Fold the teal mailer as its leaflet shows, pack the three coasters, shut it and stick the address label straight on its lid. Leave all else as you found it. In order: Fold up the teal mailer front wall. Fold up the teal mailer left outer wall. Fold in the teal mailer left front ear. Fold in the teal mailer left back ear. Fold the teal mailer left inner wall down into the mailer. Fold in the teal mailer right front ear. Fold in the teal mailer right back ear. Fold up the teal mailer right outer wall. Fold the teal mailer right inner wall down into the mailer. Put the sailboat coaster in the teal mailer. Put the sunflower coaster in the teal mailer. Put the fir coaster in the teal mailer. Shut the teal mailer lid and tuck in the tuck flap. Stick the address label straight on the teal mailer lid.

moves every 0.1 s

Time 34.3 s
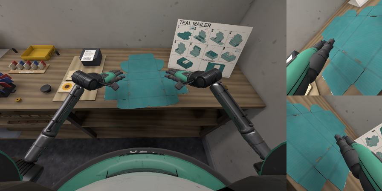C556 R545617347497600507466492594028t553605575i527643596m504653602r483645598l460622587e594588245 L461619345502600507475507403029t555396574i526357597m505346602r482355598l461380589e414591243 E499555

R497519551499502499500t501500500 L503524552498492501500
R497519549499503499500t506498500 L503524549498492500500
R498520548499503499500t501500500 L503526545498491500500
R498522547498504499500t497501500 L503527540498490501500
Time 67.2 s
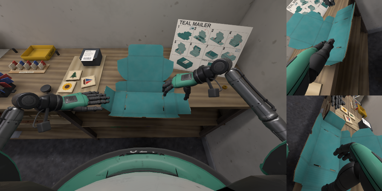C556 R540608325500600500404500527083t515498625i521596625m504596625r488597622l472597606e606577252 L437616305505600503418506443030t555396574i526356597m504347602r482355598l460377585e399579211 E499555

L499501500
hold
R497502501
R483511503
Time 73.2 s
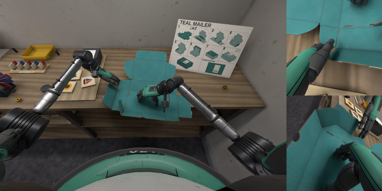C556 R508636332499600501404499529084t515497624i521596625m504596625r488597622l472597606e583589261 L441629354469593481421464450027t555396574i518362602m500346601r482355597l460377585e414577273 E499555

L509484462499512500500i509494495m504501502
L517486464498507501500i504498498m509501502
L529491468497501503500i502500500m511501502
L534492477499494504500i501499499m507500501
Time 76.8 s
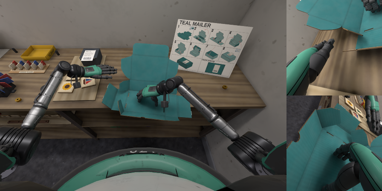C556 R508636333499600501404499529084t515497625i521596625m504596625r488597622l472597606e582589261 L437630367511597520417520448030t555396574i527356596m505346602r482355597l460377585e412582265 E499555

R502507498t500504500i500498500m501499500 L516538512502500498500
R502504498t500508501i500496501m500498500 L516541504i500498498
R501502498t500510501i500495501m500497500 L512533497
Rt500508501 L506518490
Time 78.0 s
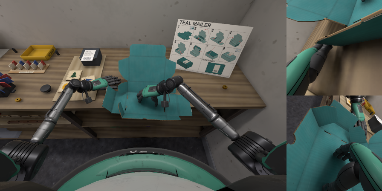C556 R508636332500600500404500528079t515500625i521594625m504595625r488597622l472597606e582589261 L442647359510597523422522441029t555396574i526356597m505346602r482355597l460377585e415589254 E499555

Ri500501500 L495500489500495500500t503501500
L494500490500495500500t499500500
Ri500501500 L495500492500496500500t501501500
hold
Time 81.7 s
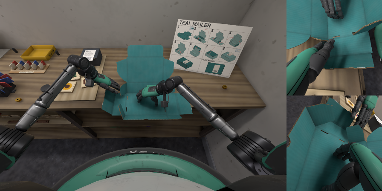C556 R508636333500600501404499528083t515496624i521595625m505593624r488597622l472597606e582589262 L444624338469593483418464455030t556396574i527356597m505346602r482355597l460377585e406579263 E499555

hold
hold
L514497494500497502500
L529494487500494503500
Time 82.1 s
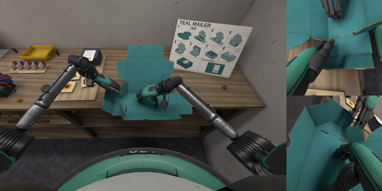C556 R508636333500600501404499528083t515496624i521595625m505593624r488597622l472597606e582589262 L446624338468593482419463454030t556396574i527357597m505346602r482355597l460377585e407580263 E499555

L536494485501489504500
L534497487502485505500
L531500490503483505500
L527501493503484505500
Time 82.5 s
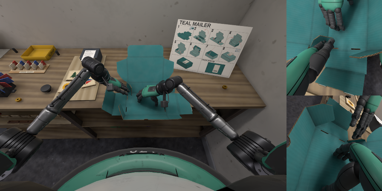C556 R508636333500600501404499528083t515496624i521595625m505593624r488597622l472597606e582589262 L459622332466591479432460438029t556396574i527356597m503348604r482355597l460377585e412583262 E499555

L517501497501490503500
L507501500500496501500m501498498
Lm501498497
L500501502
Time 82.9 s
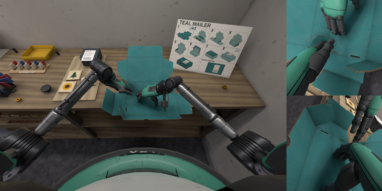C556 R508636333500600501404499528083t515496624i521595625m505593624r488597622l472597606e582589262 L464622330465591477440459431030t556396574i527356597m504347603r482355597l460377585e414585262 E499555

Lm502499498
Lm502499498
L493493497499504498500
L479480487498509494500m501499499
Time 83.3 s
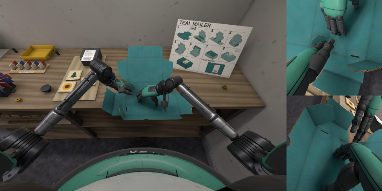C556 R508636333500600501404499528083t515496624i521595625m505593624r488597622l472597606e582589262 L463621330466591477438460433030t556396574i527356597m505347601r482355597l460377585e413585262 E499555

L469475479499511490500m501500500
L466480475501511488500m500499500
L467487475504508487500m499500501
L468493476507504486500e468487445
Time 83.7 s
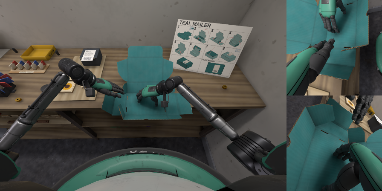C556 R508636333500600501404499528083t515496624i521595625m505593624r488597622l472597606e582589262 L451613320478596484423472442030t556396574i527356597m505345601r482355597l460377585e399580248 E499555

L470498475509501485500e473486436
L471502473510500485500e481484430
L472510470510499485500e494487427
L473523468510499485500e510493426
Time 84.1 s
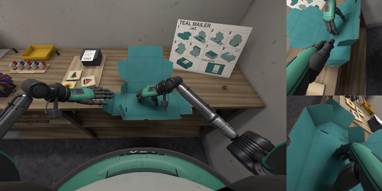C556 R508637333500600501404499528083t515496624i521595625m505593624r488597622l472597606e582589262 L440614310499600499419498441030t556396574i527356597m504346602r482355597l460377585e392575221 E499555

L478526473508499489500
L488516486
L496505498
hold
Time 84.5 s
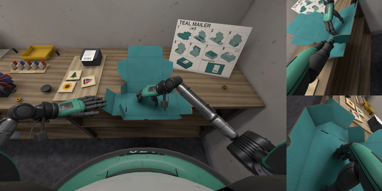C556 R508636333500600501404499529083t515496624i521595625m505593624r488597622l472597606e582589262 L435620302509599507420511441030t556396574i527356597m504346602r482355597l460377585e396574206 E499555

hold
hold
hold
L500501501
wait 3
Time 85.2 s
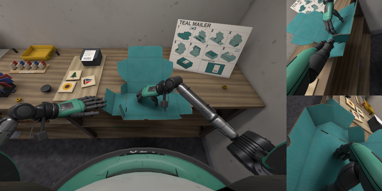C556 R508636333500600501404499528083t515496624i521595625m505593624r488597622l472597606e582589262 L435620302508599506420510441030t556396574i527356597m504346602r482355597l460377585e396574206 E499555

L500511482501496498500
L500522464502491497500
L501531455503487497500
L504534459504486497500
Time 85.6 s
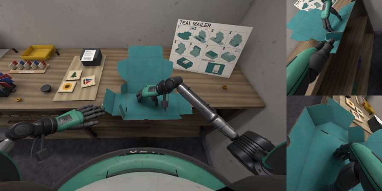C556 R508636333500600501404499528083t515496624i521595625m505593624r488597622l472597606e582589262 L435628290511599510427515433030t556396574i527356597m504346602r482355597l460377585e405571190 E499555

L508538469504487497500
L512542481505489498500
L517545494507495502500
L521546504509502505500
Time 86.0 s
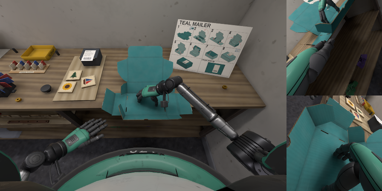C556 R508636333500600501404499528083t515496624i521595625m505593624r488597622l472597606e582589262 L439644281511598519438522425030t556396574i527356597m504346602r482355597l460377585e419571179 E499555

L519536513509505507500
L514524519507505506500e509519514
L508511526504503503500
L505504533502501501500
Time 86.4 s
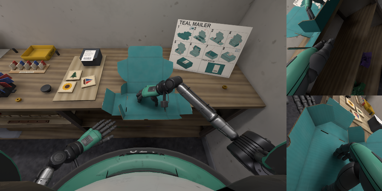C556 R508636333500600501404499528083t515496624i521595625m505593624r488597622l472597606e582589262 L445656288505596529432524431030t556396574i527356597m504346602r482355597l460377585e423579185 E499555

L501500540
L500498542
L499489530
L500479514499500500500m500501500e500504505
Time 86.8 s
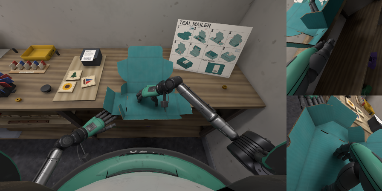C556 R508636333500600501404499528083t515496624i521595625m505593624r488597622l472597606e582589262 L445654303504596529432524431030t556396574i527356597m504347603r482355597l460377585e422586195 E499555

L501473508497503500500e496501504
L502471510495507500500m500499498e489502513
L504469513493510501500i499499499
L507471511491511503500i499499498m500499499
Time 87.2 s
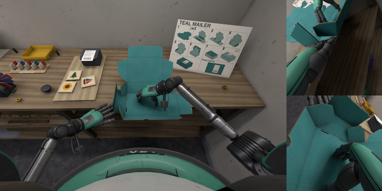C556 R508637333500600501404499528083t515496624i521595625m505593624r488597622l472597606e582589262 L446643306505597523426519436028t556396574i527359599m505348602r482355598l460377585e418587200 E499555

L513474511492510504500
L517478511494509505500i500497497
L514486509i500494494
L505495504i501494493
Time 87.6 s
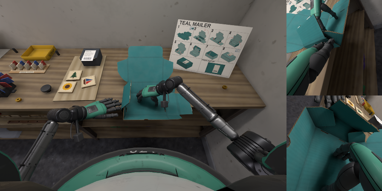C556 R508637333500600501404499528083t515496624i521595625m505593624r488597622l472597606e582589262 L451635309501599514418508443028t556396574i525361601m504347602r482355598l460377585e414589210 E499555

L493507496502497497500i501496495
L481515489504493494500i502495494
L472515479501491491500i503496495e504488466
L469508473499491490500i503496495e503485467
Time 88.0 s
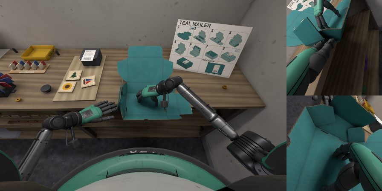C556 R508636333500600501404499528083t515496624i521595625m505593624r488597622l472597606e582589262 L445638304507598517424516437030t556396574i526356595m505347602r482355598l460377585e414586201 E499555

L477501479500492489500i502498498
L488496491503493489500i500501502
L496485507507494489500i499503504
L500474519509495490500
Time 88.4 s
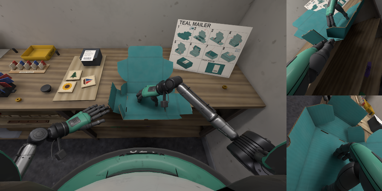C556 R508636333500600501404499528083t515496624i521595625m505593624r488597622l472597606e582589262 L439636300521595522434530431030t556396574i528355595m505347602r482355598l460377585e417582193 E499555

L502467528509496491500
L504465533508496492500
L505465536507497493500
L504468535506497495500
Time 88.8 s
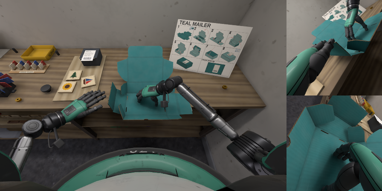C556 R508636333500600501404499528083t515496624i521595625m505593624r488597622l472597606e582589262 L440621312530589535442546432030t556396574i527356597m505347602r482355598l460377585e418586199 E499555

L503480523504498497500
hold
L500500502
hold
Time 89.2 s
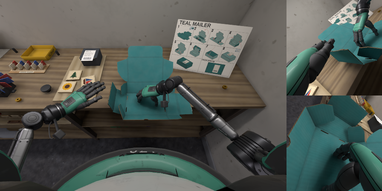C556 R508636333500600501404499528083t515496624i521595625m505593624r488597622l472597606e582589262 L441616318532587539445550433030t556396574i527356597m505347602r482355598l460377585e417588202 E499555

hold
hold
L501501502
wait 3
Lt503502501i499502502
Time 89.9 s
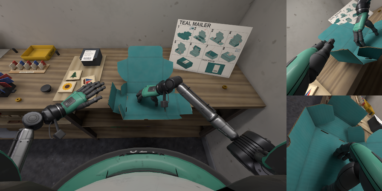C556 R508636333500600501404499528083t515496624i521595625m505593624r488597622l472597606e582589262 L441616318532587539445550433030t556396574i527356597m505347602r482355598l460377585e418588202 E499555

Lt518518511i498508509m500506506r500502502
Lt521546529i496522520m500516514r502510510l502503504
Lt501574543i495532523m499533519r503521517l505509510
Lt459589540i496524516m499536516r504525517l509516515
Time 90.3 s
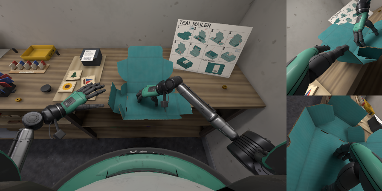C556 R508636333500600501404499528083t515496624i521595625m505593624r488597622l472597606e582589262 L441616318532587539445550433052t576438602i523377615m504364616r484366607l462380589e418588202 E499555

Lt445572523m500523509r503527514l509515513
Li499508504m500515504
Lt478519497r501510504
Lt489508498
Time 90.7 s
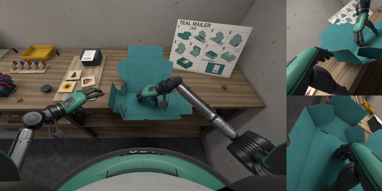C556 R508636333500600501404499528083t515496624i521595625m505593624r488597622l472597606e582589262 L441616318532587539445550433096t522508624i521393624m504392626r487392621l471397603e418588202 E499555

L500504502500501499500t493495500i500506502m500507500r500507500l501503502
L500510503501502499500t496487501i500511502m500512500r500512500l501506503
L500514503501502498500t499485501i500515501m500511500r500512500l501509504
L500515503502502498500t500489500i500512500m500511500r500512500l501509504
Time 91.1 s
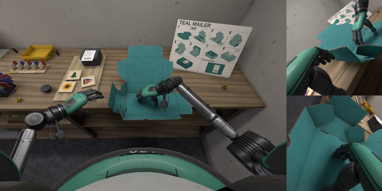C556 R508636333500600501404499528083t515496624i521595625m505593624r488597622l472597606e582589262 L441619318534586539444552435079t515499625i521405626m504404626r487404622l472404606e418589203 E499555

L501513503502502498500t500490500i500509500m500511500r500512500l500507503
L502512504502502498500t500488500i500511500m500511500r500512500l500510502
L502511504501503498500t500489500i500511500m500512500r500512500l500513501
L502510505501503498500t500497500i500510500m500511500r500505500l500510500
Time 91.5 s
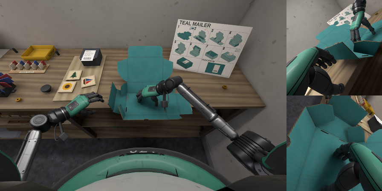C556 R508636333500600501404499528083t515496624i521595625m505593624r488597622l472597606e582589262 L442624319538583540444555438052t515485625i521419626m504417626r487418622l473417610e420590205 E499555

L502508505502502498500t500498500i500504500m500505500r500505500l500502499
L502507506502502498500t500498500i500503500m500504500r500504500l500501499
L503506506502502499500l500501500
L503506506501502499500t500496499i500504499m500503499
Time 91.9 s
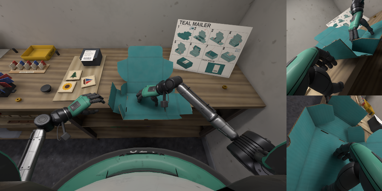C556 R508636333500600501404499528083t515496624i521595625m505593624r488597622l472597606e582589262 L443627321541581541443558442043t515483625i521424626m504424626r487424622l472422609e421592208 E499555

L504505507502502498500t500499500i500501500m500501500
L504504507502502498500
L505503507502502498500
L505502507501502498500
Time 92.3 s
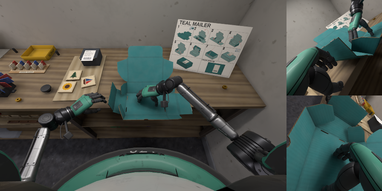C556 R508636333500600501404499528083t515496624i521595625m505593624r488597622l472597606e582589262 L445628323544579543443561445041t515482625i521425626m504425626r487425622l472422609e422593211 E499555

L505503508501503498500
L505502508502503498500
L506502508502502498500
L507501508502502498500
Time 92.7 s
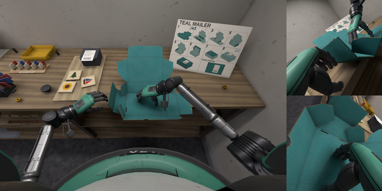C556 R508636333500600501404499528083t515496624i521595625m505593624r488597622l472597606e582589262 L447629325548576543443565449042t515482625i521425626m504425626r487425622l472422609e423594215 E499555

L507501508502503498500t500494500i500507500m500506500r500506500l500505500
L508500509502504498500t500488500i500512500m500512500r500511500l500510500
L512497509502506498500t500487500i500512500m500512500r500512500l500511500
L519493510502510497500t500491498i500506499m500503499l500508500
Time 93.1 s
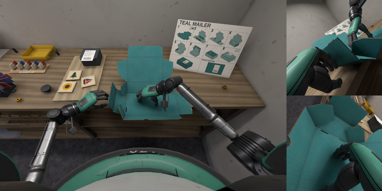C556 R508636333500600501404499528083t515496624i521595625m505593624r488597622l472597606e582589262 L451628328553574542442568454021t515472625i521436626m504435626r487434622l472431610e424596220 E499555

L521490509502514496500t500499499i500503499m500502499r500501500l500502500
L517489507502516495500t500497499i500503499m500502499r500501500l500502500
L513491505502517495500t501488497i500507498m500506499
L512492505502518495500t502478493i500511497m500507498
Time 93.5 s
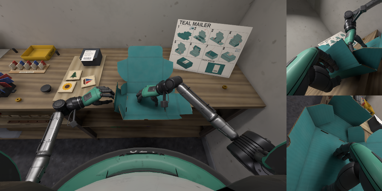C556 R508636333500600501404499528083t515496624i521595625m505593624r488597622l472597606e582589262 L459624330565569532439573469010t515466623i520442624m504439625r487437622l472435610e422596230 E499555

L513493505502518495500t502481493i500509497
L514494505502517495500t499510503i501493502m500497501
L517496505501516495500
L519499506500514497500m500496502
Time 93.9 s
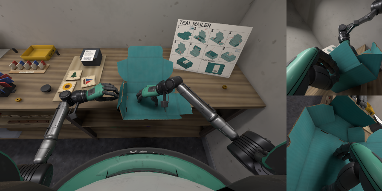C556 R508636333500600501404499528083t515496624i521595625m505593624r488597622l472597606e582589262 L465621331576563517439578487007t515463623i521443624m504440624r487438622l472436610e422595244 E499555

L520501506500512498500i500495502
L518503506500511500500i500496502
L514505505500509500500i499497501
L506507504
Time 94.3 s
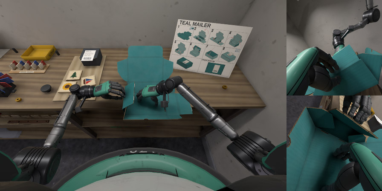C556 R508636333500600501404499529083t515496624i521595625m505593624r488597622l472597606e582589262 L472622332579561504439579497015t515468624i521437626m504438625r487438622l472436610e424593254 E499555

L500509503
L497510502499500501500
L497508502i501502499m500503499
Lm500506498
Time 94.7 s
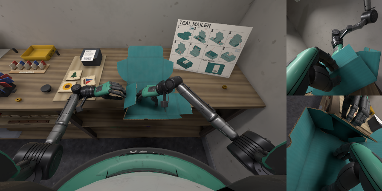C556 R508636333500600501404499529083t515496624i521595625m505593624r488597622l472597606e582589262 L471623333579561503439579498019t515468624i521435626m504432627r487438622l472436610e425592256 E499555

Lm500508497
Li500504499m500510497
Li500504500m500511497
R503512499 L500506501m500511497
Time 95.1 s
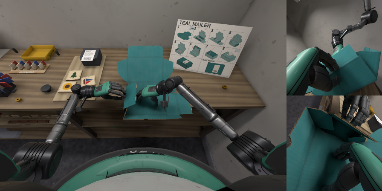C556 R508636333500600501404499529083t515496624i521595625m505593624r488597622l472597606e582589262 L471623333579561503439579498018t515468624i521437626m504433627r487438622l472436610e425592257 E499555

R503502499i500501500m499503501l500501500 L500508501i500504499m500512496
R504489499t500500501i500503500m499505501r500502500l500502499 L500511502i500504499m500513495
R505469498t500497500i500504500m500505501r500503500l500503498 L500512501i499505499m500514495
R506453497500498501500t500496500r500503500 L500510501m500516494
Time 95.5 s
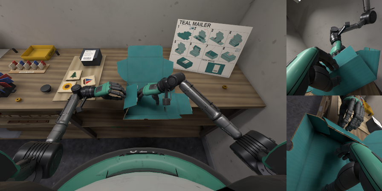C556 R509628331500600501404500528089t515495625i521599625m504599625r487599622l473597606e584588262 L471624333580560503440580499020t515468624i521435626m504431628r487438622l472436610e425592257 E499555

R509448496499497500500r500502500 L500509501499499502500i499508498m500518493
R512449496m500501500e511491507 Li499509498m501520493
R514459498497502501500 Lm501521492
R514472501495508504500 Li499510497m501522491
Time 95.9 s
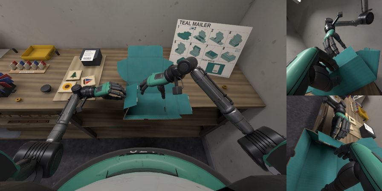C556 R514610329499600499404499529092t515493624i521600625m504600625r487600622l473597606e588585264 L471624333580560503440580499019t515468624i521436626m504432627r487438622l472436610e425592257 E499555

R515482507493513505500 L500510501m501522490
R515486511492515506500 Lm501523490
R516487515491516506500 Li500509497m502523489
R516488518491516506500
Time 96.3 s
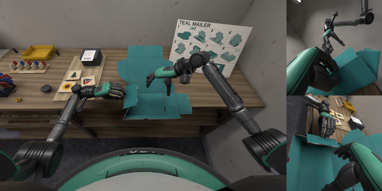C556 R520603333488599489413495549092t515493624i521600625m504600625r487600622l473597606e591584263 L471623333580559503441580499016t515468624i521438625m504435627r487438622l472436610e425592257 E499555

R517489522492516506500 Lm502523488
R517490524492516506500 Lm500522489
R518490526492516506500
R518491527492516506500
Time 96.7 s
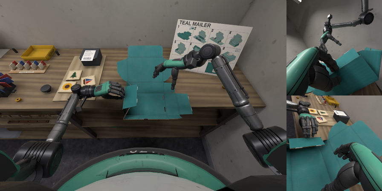C556 R527599342476596482427495568092t515493624i521600625m504600625r487600622l473597606e591583265 L471623334580559504441580499014t515468624i521440625m508438625r487438622l472436610e425592257 E499555

R518492528492516506500 Lm497521490
R518493529492517506500
R517493529493517506500 Li500506499
R517494529493516506500 Lm502502500
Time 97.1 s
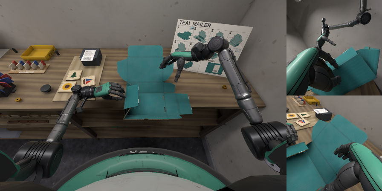C556 R534595352463591479445497583092t515493625i521600625m504600625r487600622l473597606e590582268 L471625333580560503440580498008t515468624i521432627m505458615r487438622l472436610e425592256 E499555

R518495527492516506500 Lm500490506
R518496525492516506500 Li499516496m500488507
R517496523493516506500 Li499517495m500486506
R515497522493516506500 Li499519494
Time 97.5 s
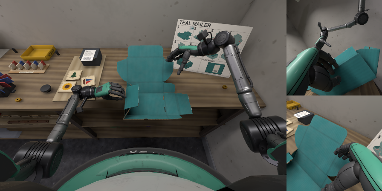C556 R540593362450584479465503594092t515493625i521600625m504600625r487600622l473597606e589580272 L471625333580560503440580498016t515468624i521432627m504442624r487438622l472436610e425592257 E499555

R514497520492517506500 Li499520494
R514498517492517506500 Li499520494
R513499513492516506500 Li499521493
R511500510493515506500 Li499522492
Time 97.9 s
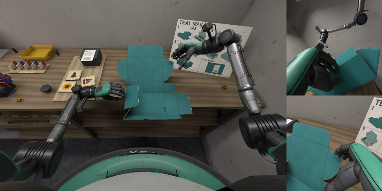C556 R545592369438577483487512598092t515493625i521600625m504600625r487600622l473597606e588579274 L471625333580560503440580498017t515468624i521433627m504439625r487438622l472436610e425592257 E499555

R507500506495511504500 Li499523492
R503501503 Li499523491
Li499524491
Li500524491
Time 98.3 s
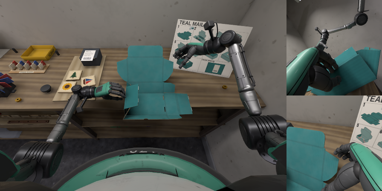C556 R547592370435575485494514599092t515493624i521600625m504600625r487600622l473597606e588579274 L471624333580560503440580498016t515468624i520434626m504439625r487438622l472436610e425592257 E499555

Li500525491
Li499525490
Li498525490
R501501500498502502500 Li498526489
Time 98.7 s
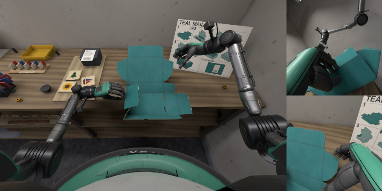C556 R547592370435575485494514599092t515493624i521600625m504600625r487600622l473597606e588579274 L471624333580560503440580498016t515468624i522436626m504439625r487438622l472436610e425592257 E499555

R505503501494506507500
R508507501491509511500 Li498525489
R509513500491508514500 Li498526489
R509520500491506515500
